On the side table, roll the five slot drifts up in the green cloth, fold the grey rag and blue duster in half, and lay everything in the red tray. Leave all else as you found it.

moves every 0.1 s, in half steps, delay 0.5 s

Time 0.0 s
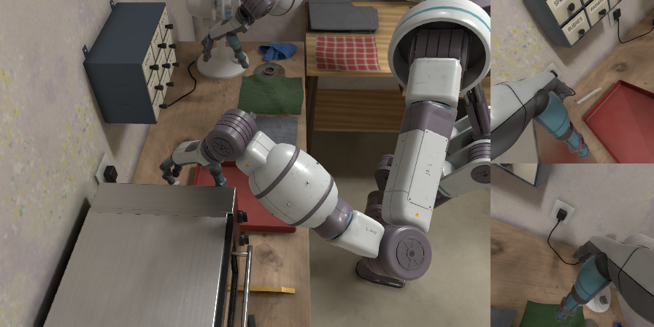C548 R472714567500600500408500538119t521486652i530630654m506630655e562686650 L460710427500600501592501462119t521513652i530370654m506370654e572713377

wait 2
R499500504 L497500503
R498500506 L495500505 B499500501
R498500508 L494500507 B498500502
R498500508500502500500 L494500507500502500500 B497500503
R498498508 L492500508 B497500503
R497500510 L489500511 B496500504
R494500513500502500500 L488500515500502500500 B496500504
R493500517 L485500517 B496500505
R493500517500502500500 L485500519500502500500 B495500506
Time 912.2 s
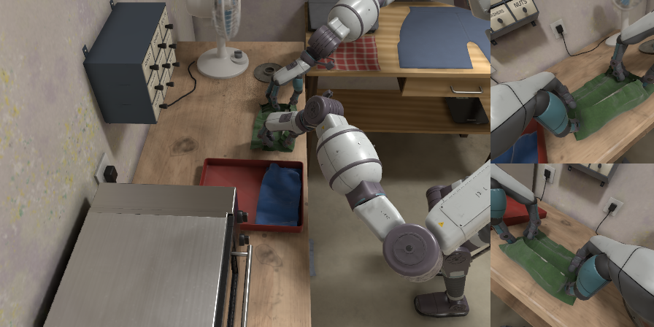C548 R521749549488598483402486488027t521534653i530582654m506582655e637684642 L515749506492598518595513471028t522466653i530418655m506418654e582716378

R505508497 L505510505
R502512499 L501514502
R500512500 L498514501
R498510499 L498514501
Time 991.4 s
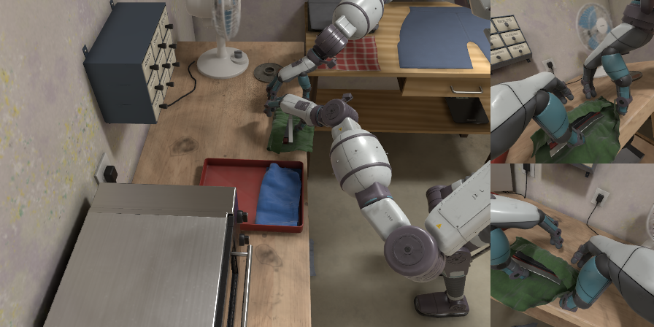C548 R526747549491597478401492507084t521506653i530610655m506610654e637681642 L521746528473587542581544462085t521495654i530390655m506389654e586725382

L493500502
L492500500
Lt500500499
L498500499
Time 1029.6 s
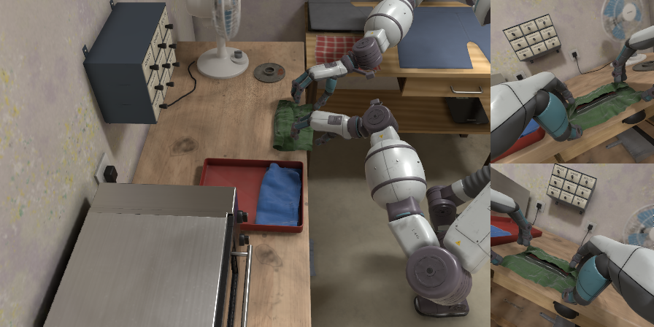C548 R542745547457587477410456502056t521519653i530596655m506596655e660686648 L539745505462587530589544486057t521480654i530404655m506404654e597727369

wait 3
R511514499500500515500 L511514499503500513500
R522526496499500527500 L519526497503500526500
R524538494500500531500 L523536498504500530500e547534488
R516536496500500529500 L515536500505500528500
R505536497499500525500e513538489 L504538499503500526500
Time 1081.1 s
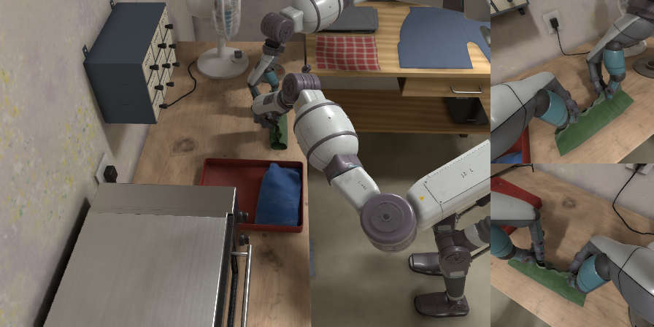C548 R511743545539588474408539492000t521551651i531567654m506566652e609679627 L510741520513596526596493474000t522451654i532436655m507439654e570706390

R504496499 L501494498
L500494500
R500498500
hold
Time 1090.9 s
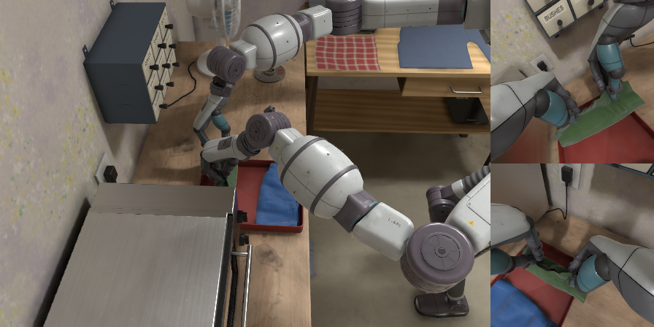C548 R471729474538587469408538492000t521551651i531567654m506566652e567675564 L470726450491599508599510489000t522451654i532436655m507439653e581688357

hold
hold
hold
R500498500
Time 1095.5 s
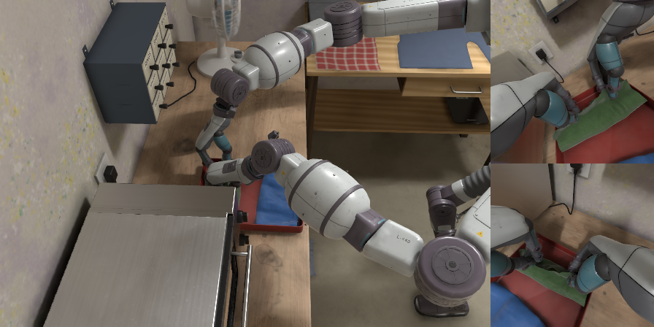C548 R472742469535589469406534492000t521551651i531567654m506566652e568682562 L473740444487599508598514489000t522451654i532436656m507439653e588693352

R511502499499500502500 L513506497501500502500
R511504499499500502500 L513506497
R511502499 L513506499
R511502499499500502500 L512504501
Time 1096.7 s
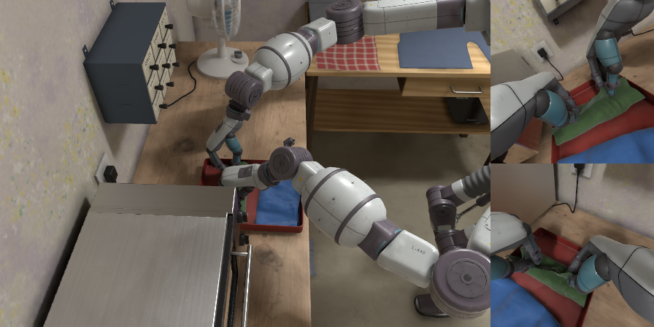C548 R479745469531590468405530492000t521551651i531567654m506566652e571685570 L481744444482598509598519489000t522451654i532436655m507439653e594696347

R498494499499500502500 L492488500501500498500e491488504
R498492499 L491486502
R498492499 L491488502499500496500
R498492499 L491488502
R496492501 L489484501499498498500
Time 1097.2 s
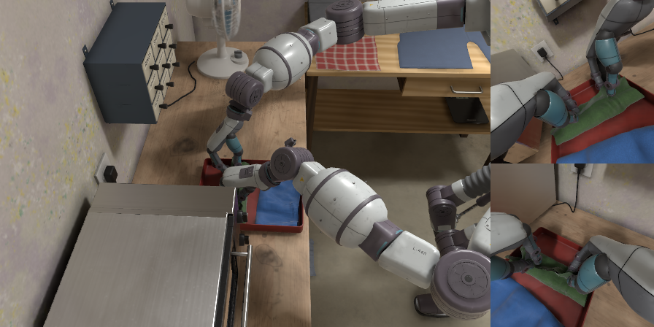C548 R479744469531590468405530492000t521551651i531567654m506566652e571684569 L481744444482598509598519489000t522451654i532436655m507439653e594696347

R494490500 L489488501
R492488500501500498500 L489488501501500498500
R492488500 L490486499
R489490501501500498500 L488484499499500498500
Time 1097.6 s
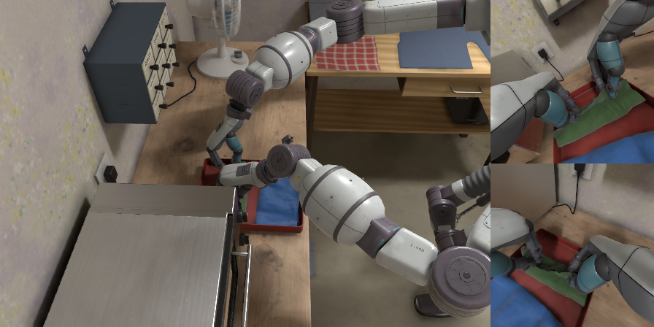C548 R479743468530590468405529492000t521551651i531567654m506566652e570684570 L479741444484598509598517489000t522451654i532436655m507439653e591693349

R485492502e493488488 L485490502
R481496503501500498500e492488483 L479496502501500498500
R479500502 L479500502
R477500502 L477498502
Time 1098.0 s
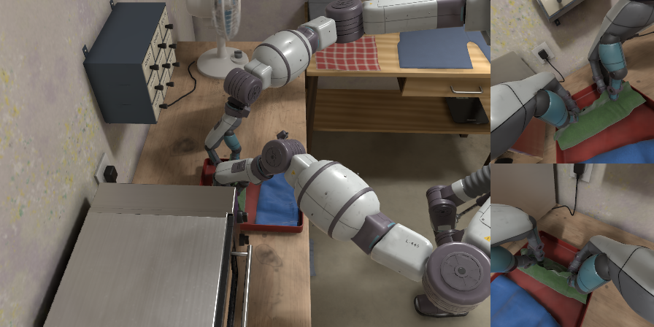C548 R477741469531590468405530492000t521551651i531567654m506566652e570683568 L477739444486599509598515490000t522451654i532436655m507439653e590693350

R477498500 L479496501500500500500
R479498502500500500500 L479496501
R479498502501500498500 L479496502500500500500
R479498502 L479500502e484492514
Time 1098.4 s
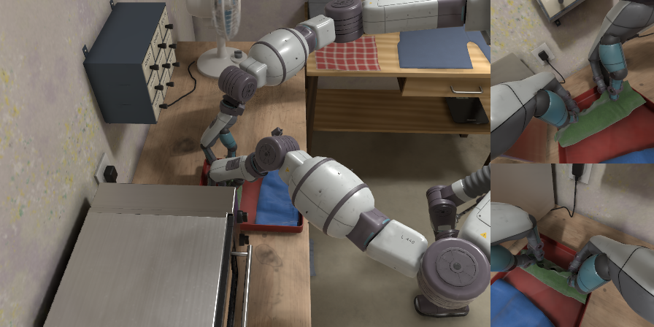C548 R474740469532589469405531492000t521551651i531567654m506566652e568681565 L473737444487599509599513490000t522451654i532436655m507439653e587692353

R483502502 L483502502
R489508501 L490508499
R494510500 L494510500
R494510500 L494510500
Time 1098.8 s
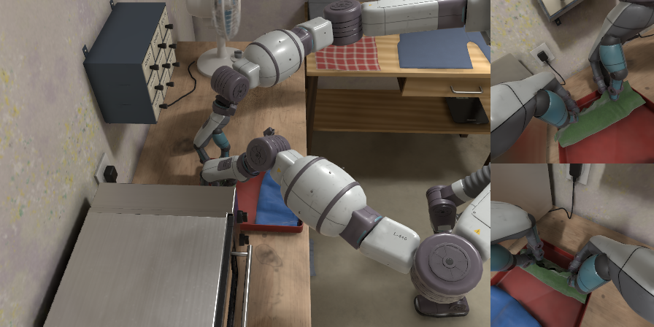C548 R469740469533589469406532491000t521551651i531567654m506566652e567681560 L468737445488599509599513489000t522451654i532436655m507439653e584692356

R496508501 L496510501
R498508501 L500510500
R500506500 L502508501
R500506500 L502508499
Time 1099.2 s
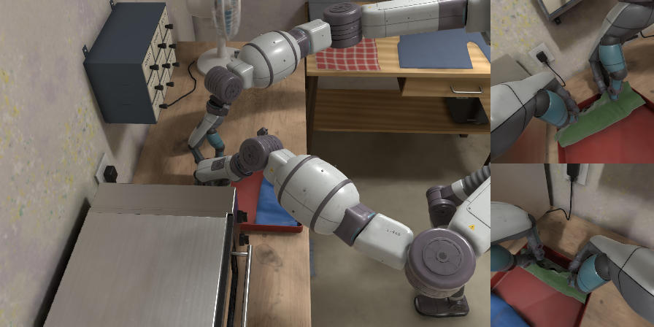C548 R466741470533589469406532492000t521551651i531567654m506566652e566681557 L465738445488599509599513490000t522451654i532436656m507439653e583692357

R500506500 L502508499499500502500
R500506500 L502510499
R502506501 L502510501
R502506501m500498500 L502508501
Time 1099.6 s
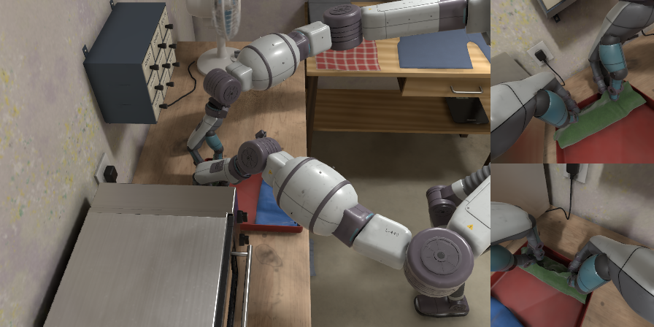C548 R465743470533589469406532492000t521551651i531567654m506566652e566682556 L464740445488599509599513490000t522451654i532436656m507439653e583693358

hold
R500502500
L500500500
hold
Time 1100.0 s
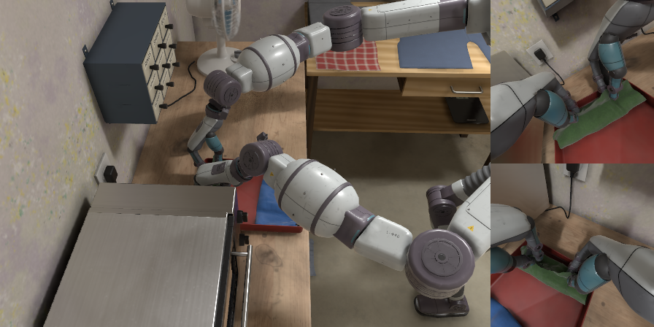C548 R465744470533589469406532492000t521551651i531567654m506566652e567682556 L465742445487599508598514489000t522451654i532436656m507439653e584694357

hold
R502500499 L504500501499500502500
R506498500499500502500 L508500500
R508496500 L513500499501500502500
R508496500 L513500497501500502500
R509498498499500502500 L511502497
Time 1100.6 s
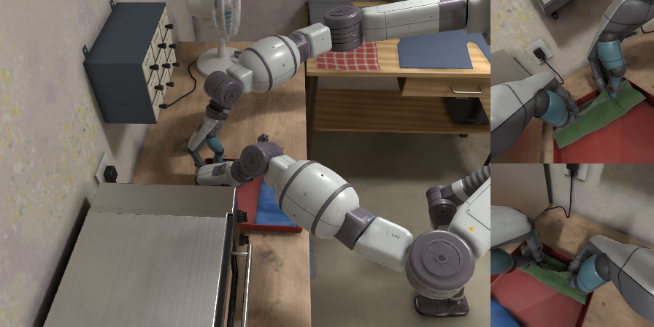C548 R465744470533589469406532492000t521551651i531567654m506565652e567683556 L465743445487599508598514489000t522451654i532436656m507439653e584694357

R509500498m500498499 L511502499499500502500
R511500499 L510502501
R511500499 L511502499
R510502501e501494511 L511500499
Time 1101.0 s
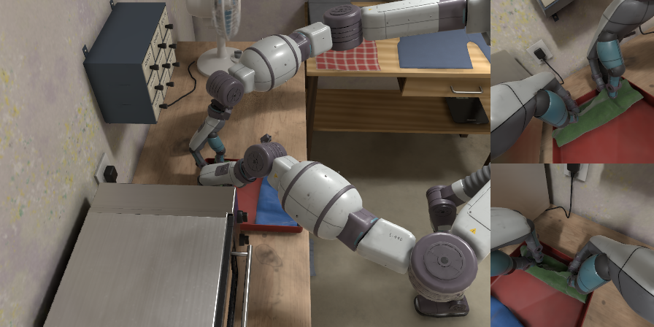C548 R467744470532589469405531492000t521551651i531567654m506565652e567683558 L467743445485599509598516490000t522451654i532436656m507439653e585694355

R510502501 L513500499
R509498498 L513500499
R511500499499500502500 L511502499499500502500
R511500499 L511502499
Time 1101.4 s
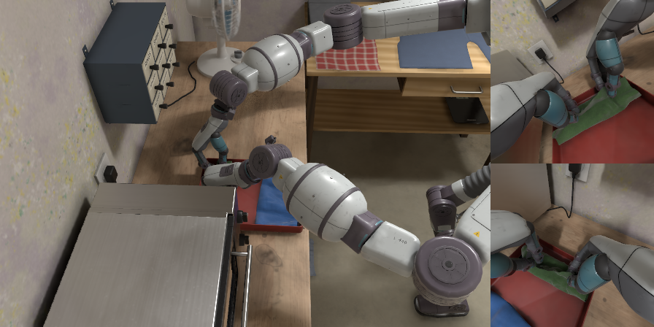C548 R469744469531590469405530492000t521551651i531567654m506565652e568683561 L469743445484598509598517490000t522451654i532436656m507439653e587695354

R511502499 L511502499
L506500500
hold
hold
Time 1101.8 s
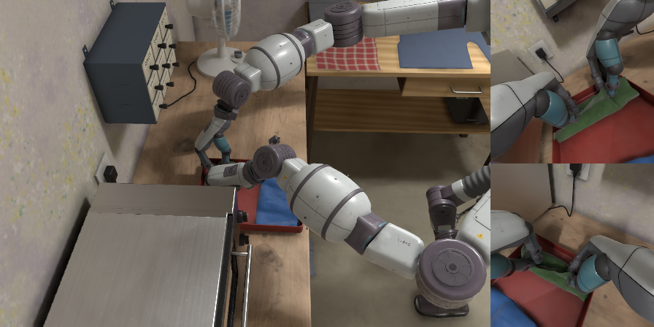C548 R471744469531590469405530492000t521551651i531567654m506565652e568683563 L472743444484598509598517490000t522451654i532436656m507439653e588695353

hold
hold
R504500499 L504500499
R508500500 L508502500501500502500
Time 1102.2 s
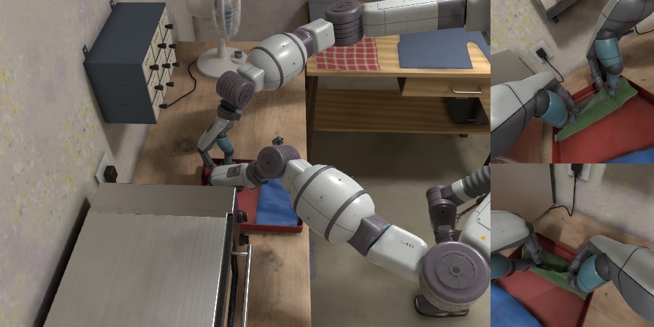C548 R472744469530590469405529492000t521551651i531567654m506565652e569683564 L473744444483598509598518489000t522451654i532436656m507439653e589695352

R510500501499500502500 L511502499
R511498499 L511500499
R513498499 L511500499
R511500499 L511502499
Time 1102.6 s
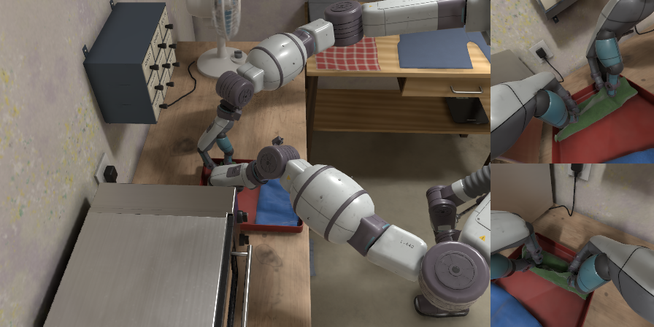C548 R472744469530590468405529492000t521551651i531567654m506565652e569683564 L473744444483598509598517489000t522451654i532436656m507439653e589695352

R510500501 L511502499
R511500499499500502500 L509500498
L506500500499500502500
hold
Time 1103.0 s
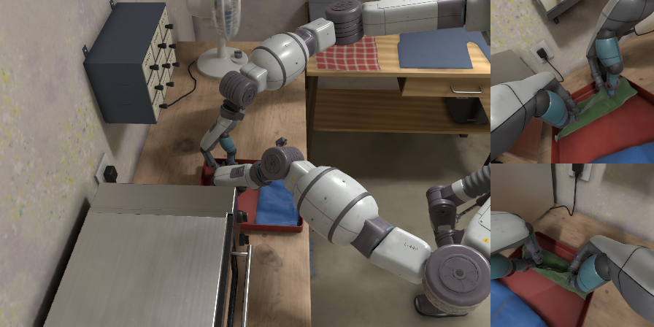C548 R475744469530590468404528492000t521551651i531567654m506565652e569683567 L476744444482598509598519489000t522451654i532436655m507439653e591696350

hold
hold
hold
R498496499 L496494501501500498500
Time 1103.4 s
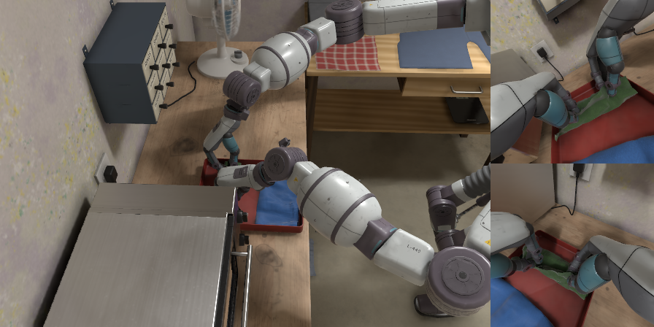C548 R477744469529590468404527492000t521551651i531567654m506565652e570684569 L477744444482598509598519490000t522451654i532436655m507439653e592696349

R496492501 L494490500e491488502
R496492501 L492486500501500498500
R496494499 L492486500
R496492499 L489486501501500498500
R496492501 L489488501
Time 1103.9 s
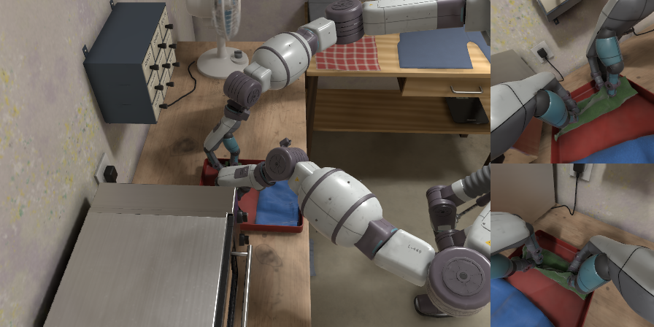C548 R476744469529590468404528492000t521551651i531567654m506565652e570684569 L477744444482598509598519490000t522451654i532436655m507439653e592696349

R495492503501502498500 L490486499499500498500
R493490502 L492486500
R491488502501500498500 L491484502501500498500
R489490501 L489486501501500498500
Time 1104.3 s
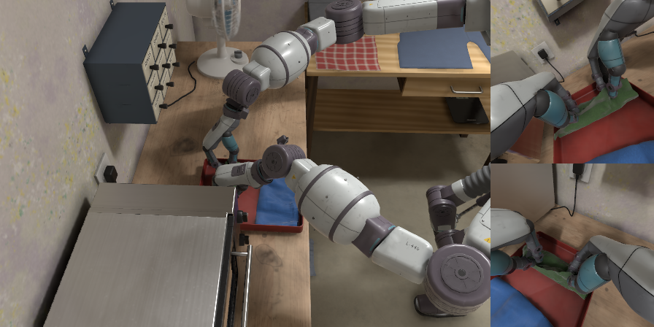C548 R476742469529590468404528492000t521551651i531567654m506565652e570683568 L476741444483598509598518490000t522451654i532436655m507439653e590694350

R485492500 L485490500
R483496502 L483496502
R481498501 L481498501
R481500501 L481500501
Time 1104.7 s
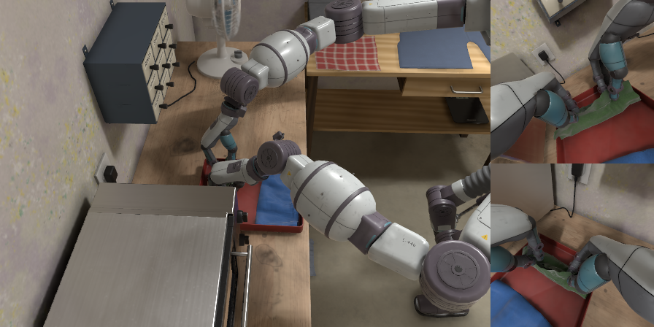C548 R474741469529590468404529492000t521551651i531567654m506565652e569682567 L474739444484598509598516489000t522451654i532436655m507439653e588693351

R487504501 L485504500
R494508500 L494508500
R496510501 L498510501
R496510501e497496495 L498512501
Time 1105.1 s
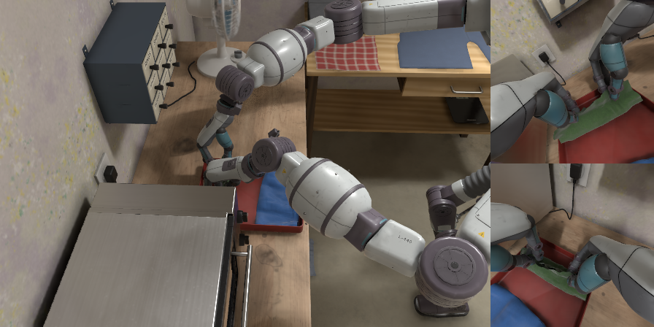C548 R471740469530590468405529492000t521551651i531567654m506565652e568681564 L470737445485599509598516489000t522451654i532436655m507439653e586692353

R498508499 L498512499
R500506500 L500512500
R502506501 L502510501
R502506501 L502510501
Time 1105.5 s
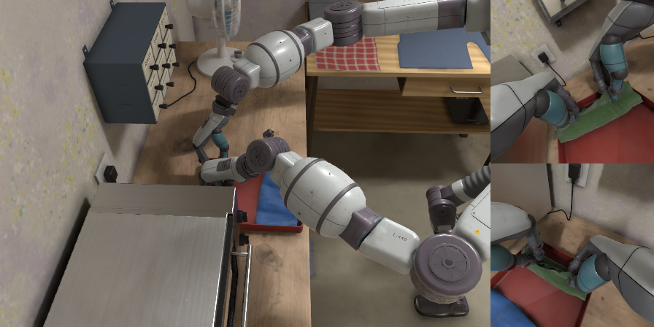C548 R469741469530590468405529492000t521551651i531567654m506565652e568682562 L468738445485599509598516489000t522451654i532436655m507439653e585693355

R500506500 L502510499
R500506500 L502510499
L500506500
hold
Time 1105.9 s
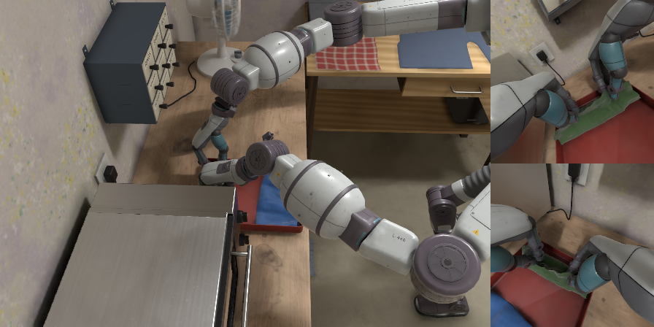C548 R468742469530590468405529492000t521551651i531567654m506565652e568682562 L468741445485598509598516489000t522451654i532436656m507439653e586694355

hold
hold
R504502499 L504500499
R506502500 L509502498e504494493
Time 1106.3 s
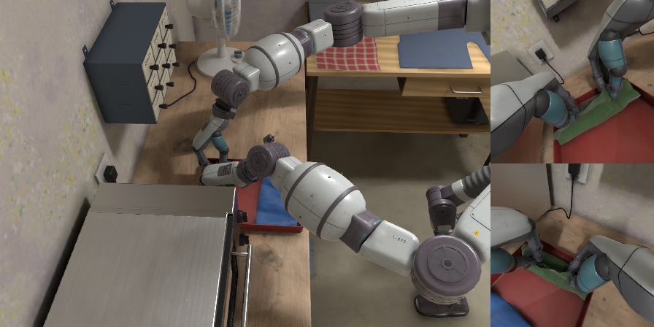C548 R469743469530590468405529492000t521551651i531567654m506565652e568682562 L468743445485598509598516489000t522451654i532436656m507439653e586695355

R508502500 L511502499
R508500500 L511500499499500502500
R509502498 L513504499
R508502500499500502500 L513504499
R508502500 L511502499
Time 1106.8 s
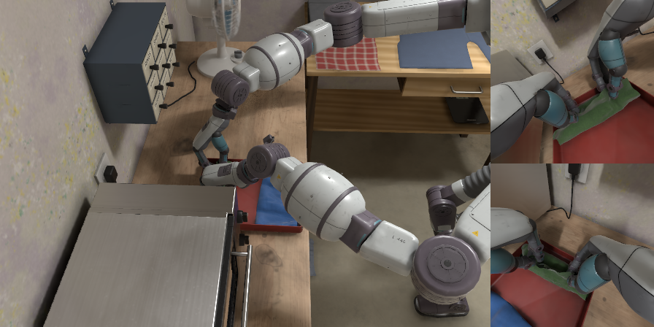C548 R469744469530590468405529492000t521551651i531567654m506565652e568682562 L469743445485598509598516489000t522451654i532436656m507439653e586695354

R508500500 L509502498
R509500498 L508502500499500502500
R508500500 L510502501
R508502500 L510502501
